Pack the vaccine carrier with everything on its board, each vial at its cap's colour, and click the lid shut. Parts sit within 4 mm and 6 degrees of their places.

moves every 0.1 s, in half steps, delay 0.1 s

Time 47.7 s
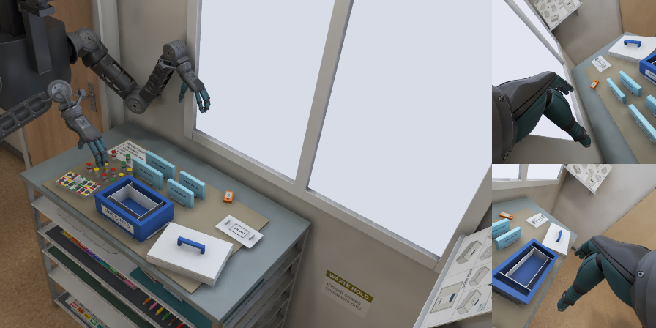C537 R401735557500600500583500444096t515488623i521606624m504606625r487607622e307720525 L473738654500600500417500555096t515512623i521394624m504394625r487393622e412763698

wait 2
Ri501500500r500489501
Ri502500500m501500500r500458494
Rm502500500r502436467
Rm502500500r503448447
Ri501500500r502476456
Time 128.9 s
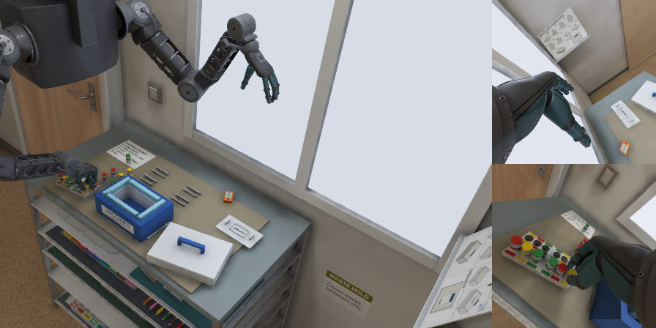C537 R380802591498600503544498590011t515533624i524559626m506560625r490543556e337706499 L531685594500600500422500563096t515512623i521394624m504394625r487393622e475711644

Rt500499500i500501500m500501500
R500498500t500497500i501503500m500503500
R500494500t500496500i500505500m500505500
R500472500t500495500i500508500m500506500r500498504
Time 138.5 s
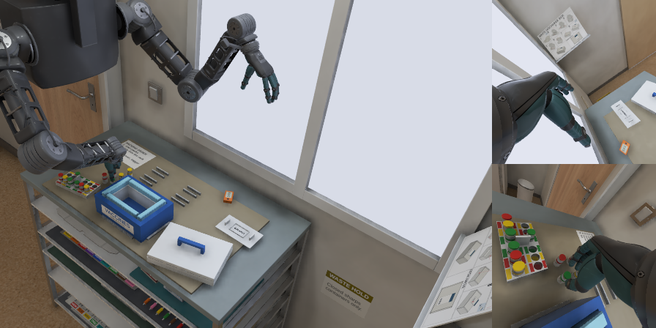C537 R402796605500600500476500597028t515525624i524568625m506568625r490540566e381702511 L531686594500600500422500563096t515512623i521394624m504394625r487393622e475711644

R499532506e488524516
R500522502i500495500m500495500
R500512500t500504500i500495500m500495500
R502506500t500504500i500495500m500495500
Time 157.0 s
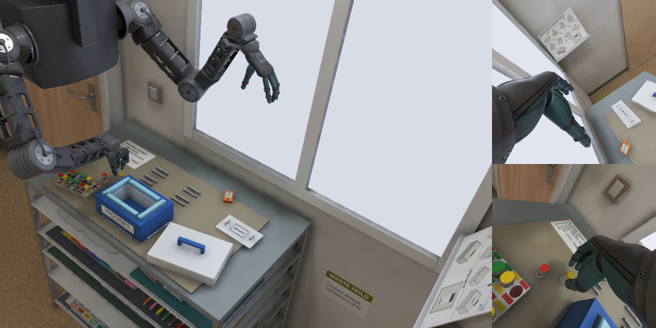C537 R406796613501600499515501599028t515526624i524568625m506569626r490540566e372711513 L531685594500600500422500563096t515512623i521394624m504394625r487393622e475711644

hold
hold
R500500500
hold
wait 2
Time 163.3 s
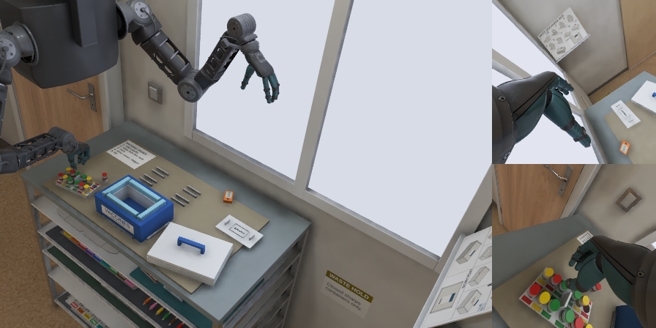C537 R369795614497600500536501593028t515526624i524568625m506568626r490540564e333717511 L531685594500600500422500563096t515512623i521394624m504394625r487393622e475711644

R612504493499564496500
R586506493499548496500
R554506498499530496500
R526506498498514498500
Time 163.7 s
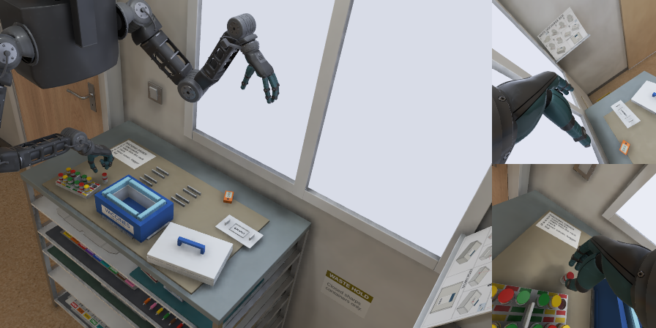C537 R390795613499600501569500572028t515525624i524569625m506569626r490540566e327723520 L531685594500600500422500563096t515512623i521394624m504394625r487393622e475711644

R508502501500506498500
hold
hold
hold
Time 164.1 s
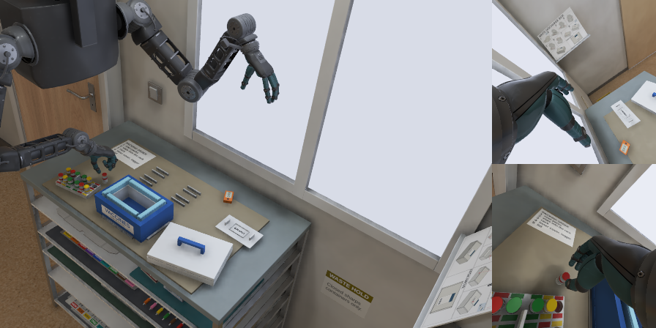C537 R392796613500600500572500569028t515525624i524569625m506569626r490540566e326724522 L531685594500600500422500563096t515512623i521394624m504394625r487393622e475711644

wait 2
R500518500
R500534500t500505500i500495500m500494500
R500532500
R500522500t500505500i500495500m501494500
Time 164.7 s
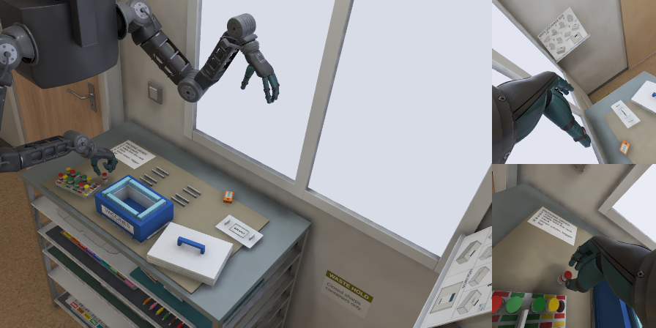C537 R392799613500600500572500569027t515526624i524568625m506568626r490540566e326724523 L531686594500600500422500563096t515512623i521394624m504394625r487393622e475711644

R500512500t500505500i499495500m501494499
R500506502t500504500i500495500m500494499
Rt500505500i500495500m500494500
Rt500502500i500499500m500499500
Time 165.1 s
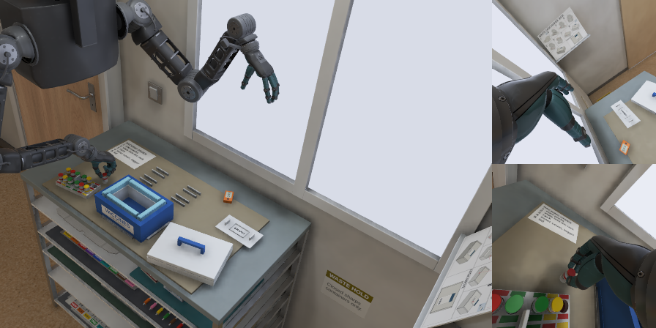C537 R392803613500600500572500569014t515531625i524561626m507560625r490540566e327725524 L531685594500600500422500563096t515512623i521394624m504394625r487393622e475711644

Rt501507498i499498499m500498499r500500499
Rt501512496i499496498m499496497r500500497
R498500498t501514495i499494498m499495497
R500498500r500500497
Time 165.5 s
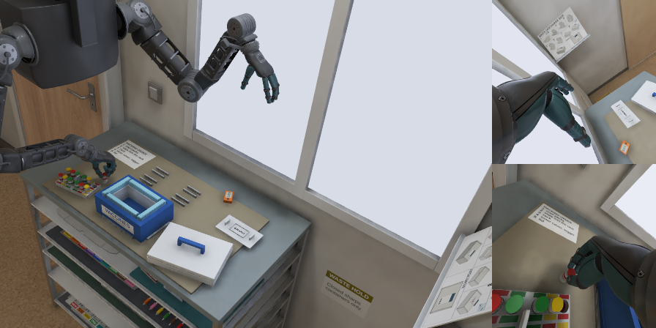C537 R392803613500600500572500569011t515533624i524561625m506559625r490540564e327725524 L531686594500600500422500563096t515512623i521394624m504394625r487393622e475711644

R500492500i498492498m500494498r500500497
R500482500
R499460496r500500497
R495438491
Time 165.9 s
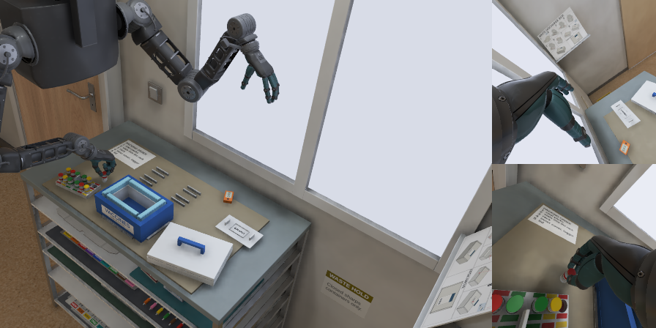C537 R392800613500600500572500569011t515534624i524561626m506559625r490540561e326725524 L531686594500600500422500563096t515512623i521394624m504394625r487393622e475711644

R483432470r500501497e485470458
R470442450500498502500e475456443
R469474444502498502500e470458450
R475502455502500502500r500501498e473468466
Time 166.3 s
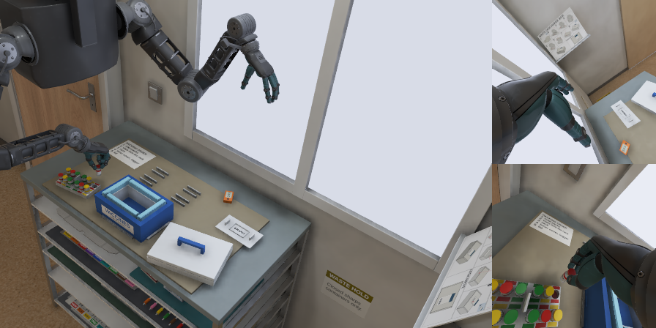C537 R387787605500600501572500570011t515533624i523561626m506558625r490541558e323719515 L531685594500600500422500563096t515512623i521394624m504394625r487393622e475711644

R486510476e485482484
Re495492495
hold
hold
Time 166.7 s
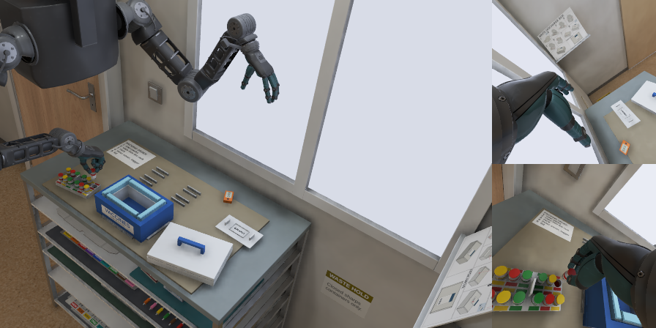C537 R385788601499600501572500569011t515533624i523561626m506558625r490542556e319714511 L531685594500600500422500563096t515512623i521394624m504394625r487393622e475711644

R500500500
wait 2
R500512498504500497500
R497526494507500493500
R497540494
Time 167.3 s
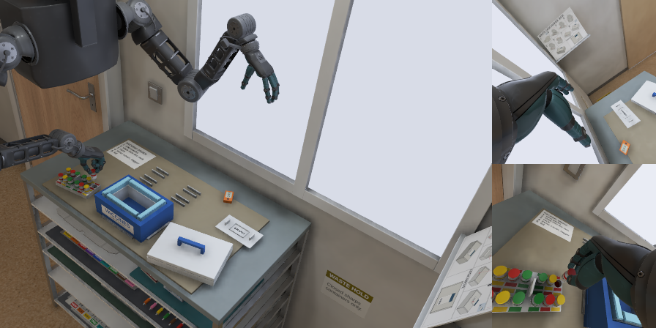C537 R385790600501600503572497569011t515533624i523561626m506558625r490542556e319714511 L531685594500600500422500563096t515512623i521394624m504394625r487393622e475711644

R498546498
R502540502
R500530500
R500522500
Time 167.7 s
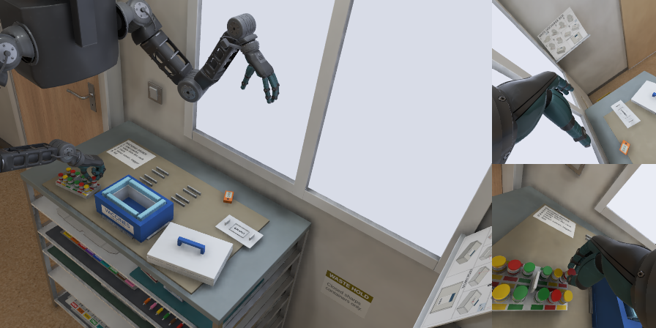C537 R385799600502600504572495569011t515533624i523561626m506558625r490542556e318715513 L531685594500600500422500563096t515512623i521394624m504394625r487393622e475711644

R500516500
R500508500
hold
hold
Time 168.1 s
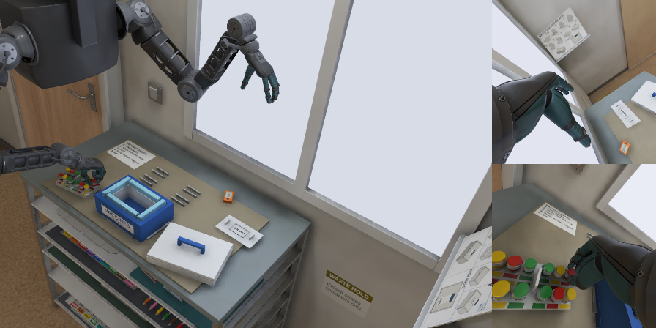C537 R385801600502600504572495569011t515533624i523561626m506558625r490542556e319716514 L531685594500600500422500563096t515512623i521394624m504394625r487393622e475711644

Rt500506499i500496499m500497499
R500498500t500501500i500499500m500499500
Rt500498500i500502500m500502500
R500492500t500496500i499505500m500504500
R500472500t500495499i500506499m500508499r500499502
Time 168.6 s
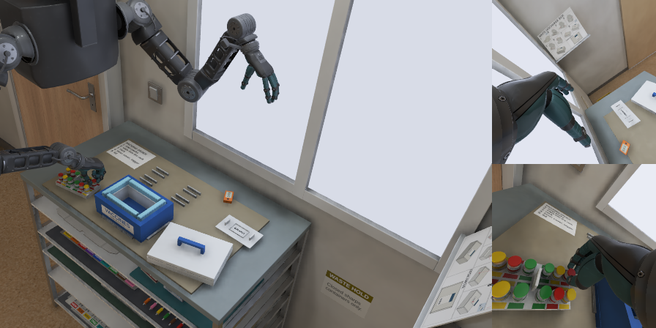C537 R385801600502600504572495569013t515532625i524561626m506559626r490542556e318716514 L531685594500600500422500563096t515512623i521394624m504394625r487393622e475711644

R498454500500502500500t500501500i500495500m500500499r500498510
R494456501500512500500t501507499i500494499m500496499
R488464504500526500500t500505501i500496500m500496501
R483464505498540502500t500504500i500497499m500496500e434496534
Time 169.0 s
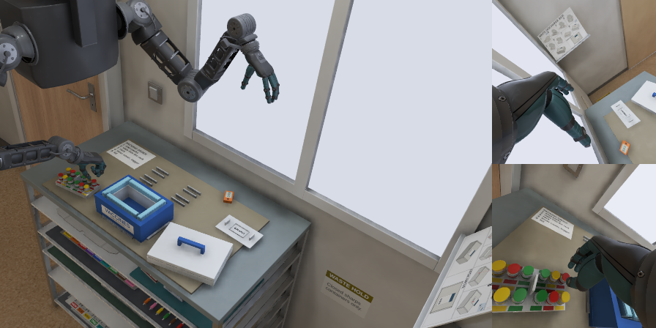C537 R384794600503600504574495567015t515531624i524561626m506562625r490540564e315714513 L531685594500600500422500563096t515512623i521394624m504394625r487393622e475711644

R478460503498548502500t500499500i501500500m500501500e429494541
R482466503498540500500t501505498i500496499m500497499r500500499
R488476502498526500500t500502500i500498500m500498500r500500501
R498488500500514498500t500504500i499499500m500498500r500500499
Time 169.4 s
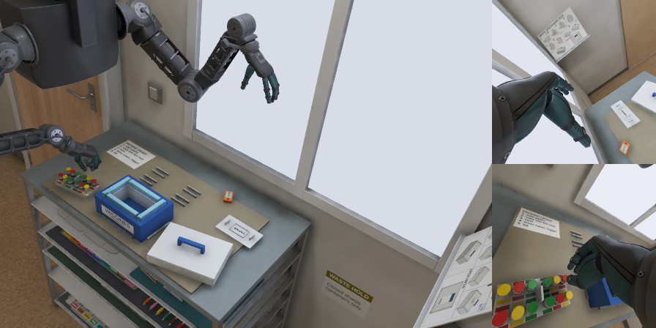C537 R380786601502600503591497542009t515534624i524559625m506559625r490540566e302713521 L531686594500600500422500563096t515512623i521394624m504394625r487393622e475711644

Rt500506498i499498499m500497499r500500498
R498500500500500500500t500498500i500501500m500501500r500500501
Rt500502500i500499500m500499500r500500501
Rt500505499i500497500m500497499r500500498
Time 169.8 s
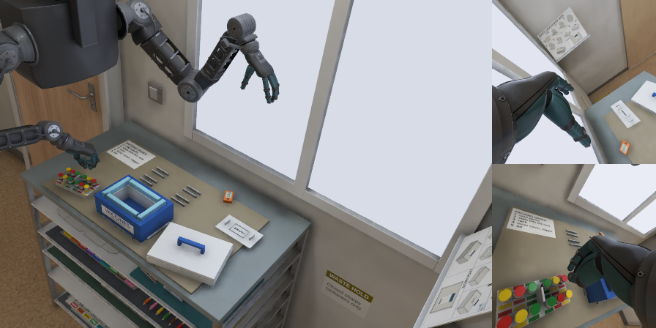C537 R380785601503600503593496536001t515540623i523556624m506556624r490540564e299713522 L531685594500600500422500563096t515512623i521394624m504394625r487393622e475711644

Rt501509497i499496499m500495498
Rt500501500i500504502m500494496
Rt500482504i500521504m499488484
Rt498463505i495540502m499487469r500500501
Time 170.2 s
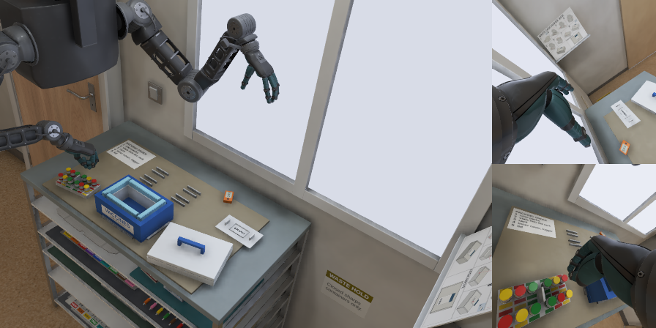C537 R380784601503600503593496536000t516543622i523555625m506553623r490540563e299713522 L531685594500600500422500563096t515512623i521394624m504394625r487393622e475711644

Rt499454501i493538499m500491461r500500503
Rt500463498i494529496m501499470
Rt501478497i496516496m501502484
Rt501489497r500500501
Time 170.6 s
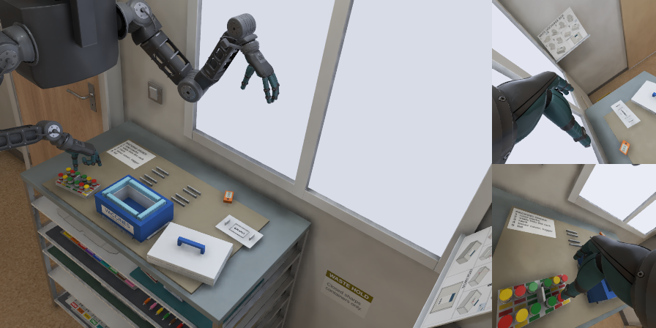C537 R380784601503600503593496536055t514499626i517597626m506540582r490540565e300713522 L531685594500600500422500563096t515512623i521394624m504394625r487393622e475711644

Rm500502497
Rt500497499m500502497
R500500500500502500500t500509501i500495502
R496504501500508500500t500517502i500489502
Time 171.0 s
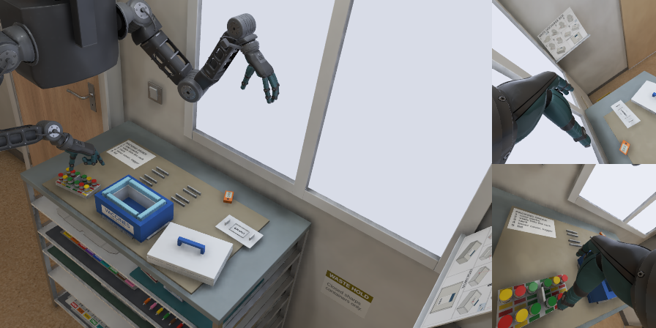C537 R380784601503600503593496536071t515488623i516606624m506543575r490540566e300713522 L531685594500600500422500563096t515512623i521394624m504394625r487393622e475711644

R492508503498516500500t500516501i500489501
R490510503498524502500t499512500i499488500
R488510502500528502500t499510500i499490500
R486510500500530500500t500514500i500488500
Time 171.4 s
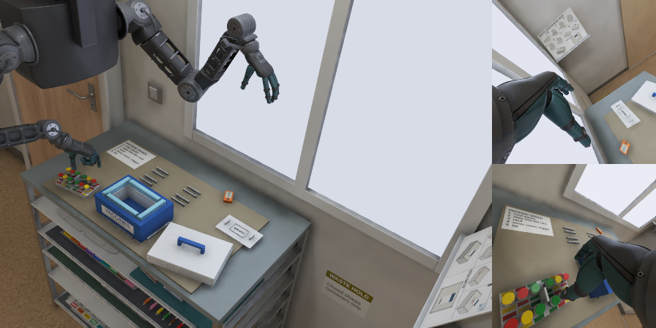C537 R378786601502600502597497526048t515505625i515593625m506544574r490540566e297713526 L531686594500600500422500563096t515512623i521394624m504394625r487393622e475711644

R486512502498530500500t500514500i500488500
R488512504498530502500i500489500
R488510504500528502500t500509500i500488500
R486510502500528500500t500508500i500488500
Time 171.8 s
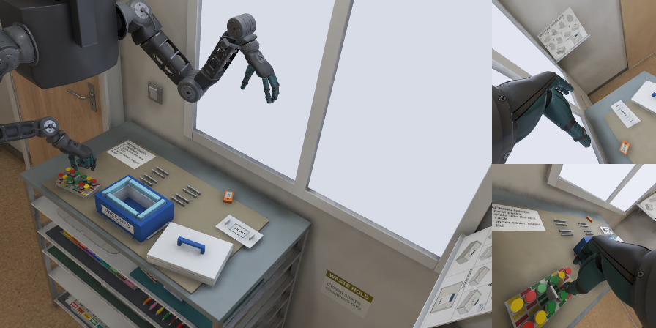C537 R375788602502600501600498504026t515520625i515578626m506544574r490540566e292713534 L531685594500600500422500563096t515512623i521394624m504394625r487393622e475711644

R486512502498530500500t500509500i500488500e490504530
R488512502498530502500t500503499i500494499e493506531
R490512502498528502500t500503500i500495500
R486512502500528502500t500503499i500496499
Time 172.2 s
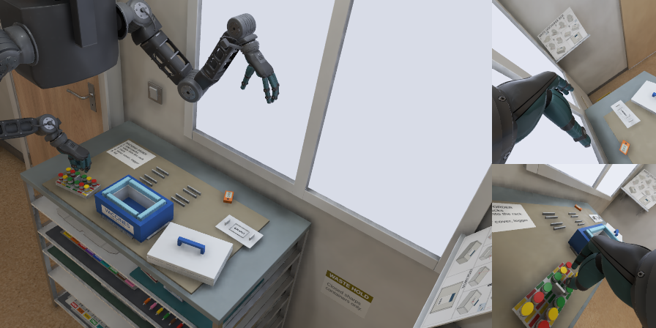C537 R373791602502600501598499483010t515529625i515565626m506544574r490540566e289714541 L531686594500600500422500563096t515512623i521394624m504394625r487393622e475711644

R486510504500530500500t501508498i501492498m500500498r500500498
R486510504498530502500t500501499i500497499m500500499r499500500
R488512502498528502500t501504499i501495499m500500499r500500499
R490510502498526502500t500498501i500502501m500500501r500500501
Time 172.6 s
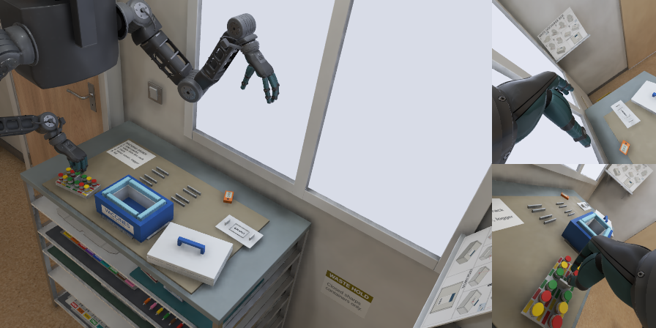C537 R370793603501600500592500462002t516534623i516559624m506544573r490540565e287714548 L531686594500600500422500563096t515512623i521394624m504394625r487393622e475711644

R490508502500522500500t500504499i500497499m500500499r500500499
R494504503500512500500t499497501i499505501m500500501r500500501
Ri499504501
hold
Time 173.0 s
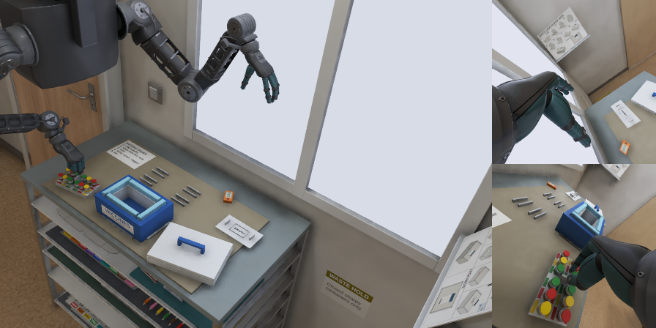C537 R368795603500600500586500448001t515535623i516558624m506544573r490540565e286714554 L531686594500600500422500563096t515512623i521394624m504394625r487393622e475711644

hold
hold
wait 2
R498522498
R496540499t500505500i500496500
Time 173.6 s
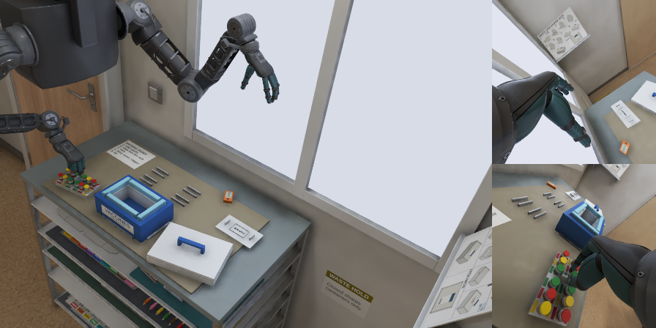C537 R368795603500600500586500448007t515531624i515562625m506544574r490540566e286714554 L531685594500600500422500563096t515512623i521394624m504394625r487393622e475711644

R498540500
R498526502i500495500
R498514500t500504500i500495500
Rt500504500i500495500
